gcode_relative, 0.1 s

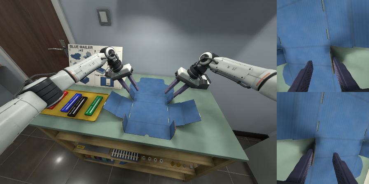R 633 -103 897, 5 45 -89, -4 90 44, 50. L 629 133 897, 7 -44 -90, 1 90 -44, 51. Base. Head 10 42. Camera 152 14 1318, 73 13 -67, 17 -98 0

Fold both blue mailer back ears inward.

T1 G91 G1 X-0.2 Y13.5 Z-1.4 A1.3 B0.0 C0.2 S49.9
T2 G91 G1 X0.2 Y-13.7 Z-1.3 A-1.3 B0.0 C0.1 S50.4
